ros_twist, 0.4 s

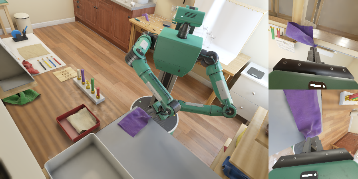R 572 -16 896, -27 -53 -81, -28 -76 59, 18. L 491 23 806, 82 -58 0, 57 81 -8, 2. Base. Camera 1306 21 1727, -72 -17 -67, -35 92 14

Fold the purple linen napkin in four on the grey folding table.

right_twist: {linear: {x: -0.043, y: -0.075, z: 0.070}, angular: {x: 0.61, y: -0.19, z: 0.26}}
right_gripper: {position: 0.021}
left_twist: {linear: {x: 0.000, y: 0.000, z: 0.000}, angular: {x: 0.00, y: 0.00, z: 0.00}}
left_gripper: {position: 0.000}
cmd_vel: {linear: {x: 0.000, y: 0.000}, angular: {z: 0.000}}
